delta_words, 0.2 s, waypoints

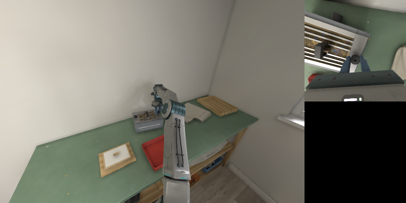R 51 557 780, 0 100 0, 77 0 64, 28. Base. Camera 1531, 0 50 87, 100 0 0

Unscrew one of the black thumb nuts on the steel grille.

R down 1 cw 2 close 11 B500500500
